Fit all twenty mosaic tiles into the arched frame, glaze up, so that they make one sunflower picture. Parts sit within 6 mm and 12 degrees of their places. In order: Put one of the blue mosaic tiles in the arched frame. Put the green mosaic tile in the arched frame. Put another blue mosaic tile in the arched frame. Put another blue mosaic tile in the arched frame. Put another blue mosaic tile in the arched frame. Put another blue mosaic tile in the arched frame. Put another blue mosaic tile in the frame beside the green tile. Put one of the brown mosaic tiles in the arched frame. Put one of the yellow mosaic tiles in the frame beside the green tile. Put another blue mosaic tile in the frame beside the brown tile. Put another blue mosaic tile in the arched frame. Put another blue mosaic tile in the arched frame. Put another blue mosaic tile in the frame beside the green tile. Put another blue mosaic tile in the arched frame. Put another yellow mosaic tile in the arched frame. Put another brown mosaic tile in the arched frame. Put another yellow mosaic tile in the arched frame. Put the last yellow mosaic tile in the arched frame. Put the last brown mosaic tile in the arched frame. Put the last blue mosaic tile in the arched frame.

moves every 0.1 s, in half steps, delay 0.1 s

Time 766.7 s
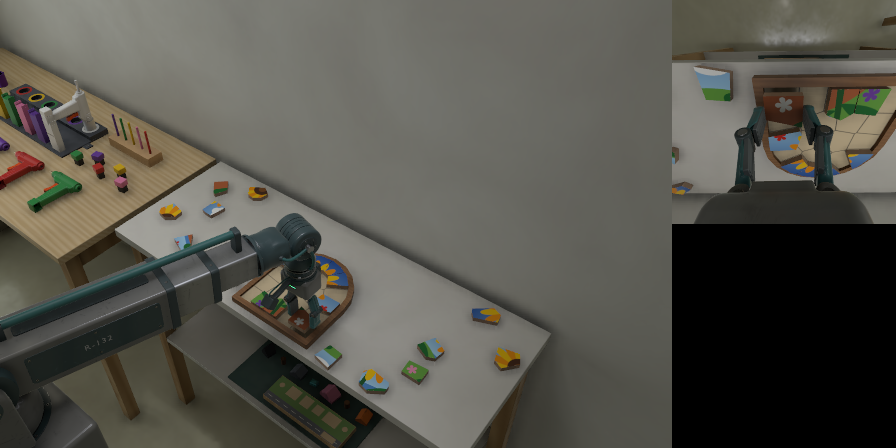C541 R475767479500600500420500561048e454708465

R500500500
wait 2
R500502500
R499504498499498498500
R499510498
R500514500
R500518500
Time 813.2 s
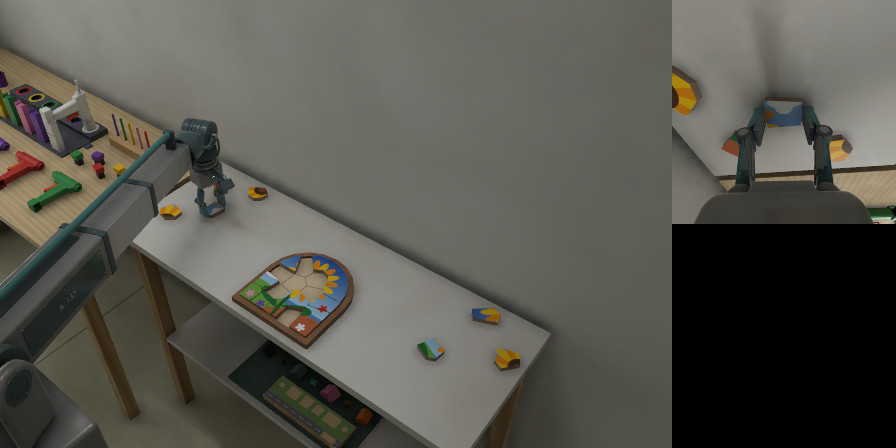C541 R410773580500600500432500427047e403714557

hold
R500496500500500500495
R500488500
R500474500
R500460500
R500460500
R500472500
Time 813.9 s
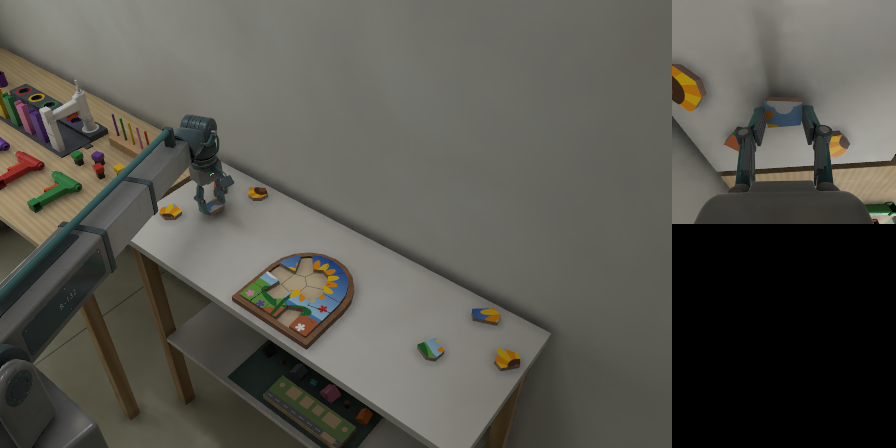C541 R410770580500600500432500427046e403712557

hold
hold
hold
hold
R512494488500510500500
R523486472500520500500
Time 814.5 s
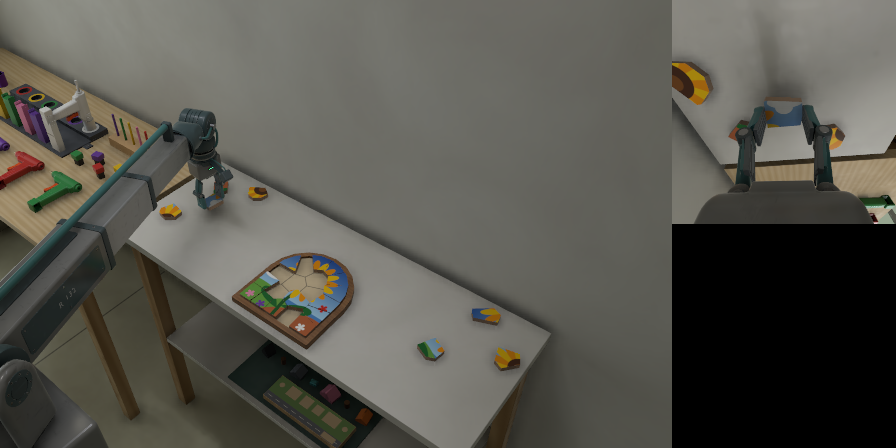C541 R410767580500600500432500427046e403709557

R545482447500536500500
R560480426500552500500
R579486403500570500500
R593490387499582498500
R601496378499590498500
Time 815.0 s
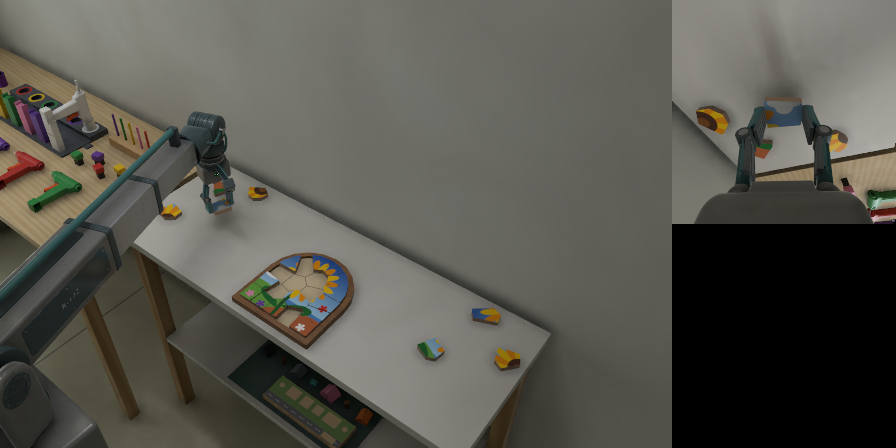C541 R418764570500600500415500447046e410706546

R604498374499594498500
R604500374500596500500
R604500374500596500500
R604502374500594500500
R603504377498592501500
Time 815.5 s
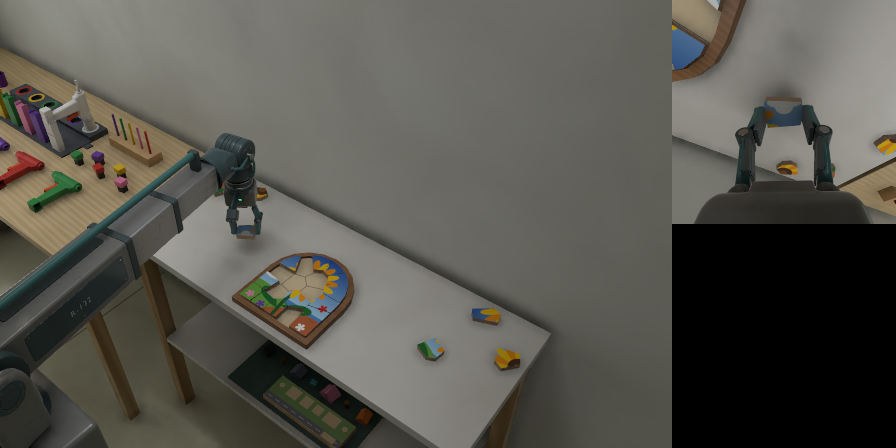C541 R439763544500600501400500510046e427705522

R593510387497582499500
R578514406497568499500
R556518431499548498500
R539520456499532498500
R520514476
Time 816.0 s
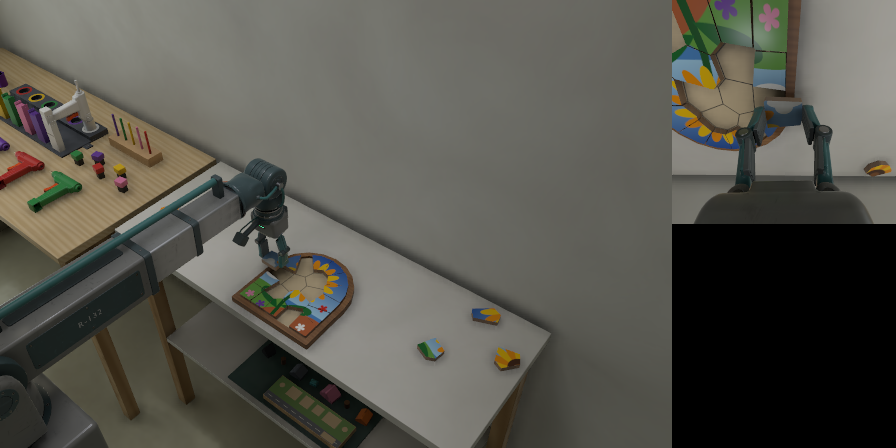C541 R456765522500600500420500560046e441707503

R510508489500508500500
hold
hold
hold
hold
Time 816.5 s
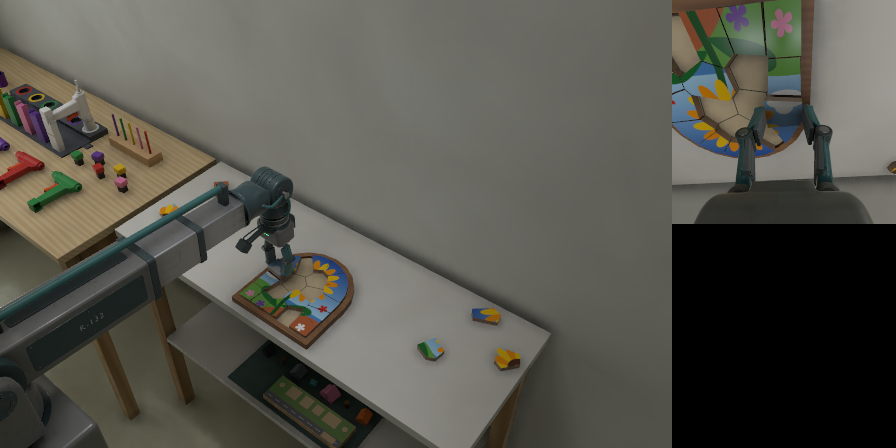C541 R459767519500600500425500566046e443709500

R498502501
R498506501
R498510501
R500516500
R500518500
R500518500
R500512500
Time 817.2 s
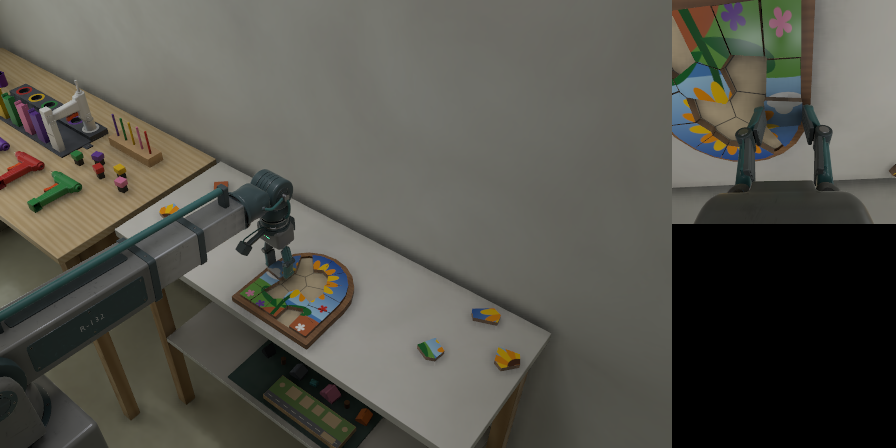C541 R459769519500600500425500566046e443711500

R500508500500500500510
R500502500502500499505
hold
hold
R500500500500500500500
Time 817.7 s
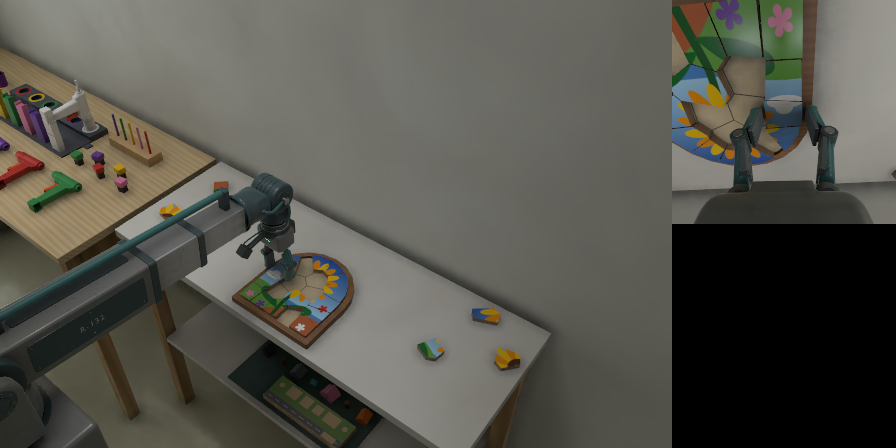C541 R459771519500600501425500566056e443712500

hold
hold
hold
R500488500
R498478501500500500504
R487470510
